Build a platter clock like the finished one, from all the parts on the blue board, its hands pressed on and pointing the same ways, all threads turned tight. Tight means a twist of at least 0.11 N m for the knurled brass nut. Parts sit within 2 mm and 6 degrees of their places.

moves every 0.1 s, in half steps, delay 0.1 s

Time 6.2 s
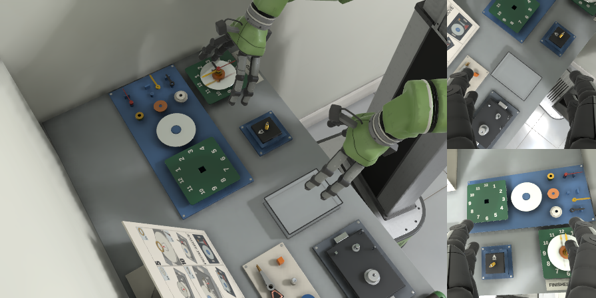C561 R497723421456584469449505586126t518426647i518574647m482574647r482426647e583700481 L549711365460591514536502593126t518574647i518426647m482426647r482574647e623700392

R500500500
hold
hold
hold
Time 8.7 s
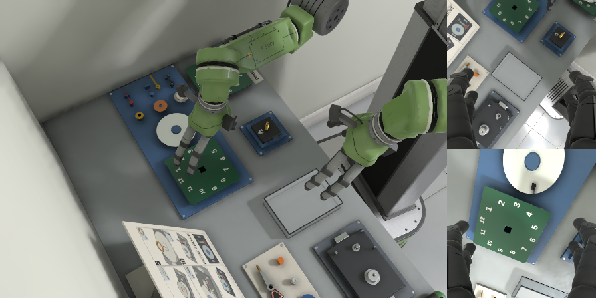C561 R487745388491599495563510577126t518421643i518578643m482578643r482422643e546694446 L549711364460591513536502593126t518574647i518426647m482426647r482574647e623700392

R492516470504538491500
R497508485501522496500
R499502494500510498500
R500500500t500499500
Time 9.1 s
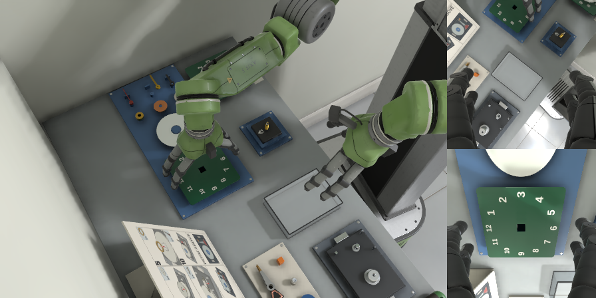C561 R485750380500600500584500554126t518419642i518581643m482581643r482419643e538689437 L549711364461591514536502593126t518574647i518426647m482426647r482574647e624700392

hold
hold
hold
hold
hold
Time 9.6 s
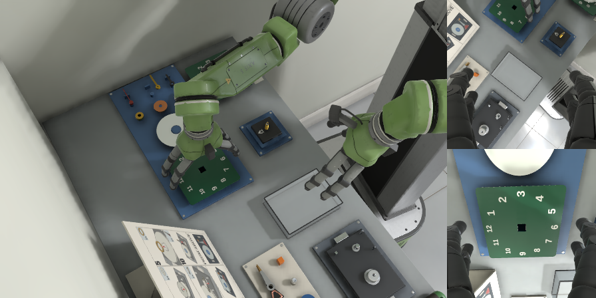C561 R485750380500600500585500553126t518418642i518581643m482581643r482419643e537688437 L549711364460591514536502593126t518574647i518426647m482426647r482574647e624700392

hold
R502496502
hold
R502498502
hold
R502502502
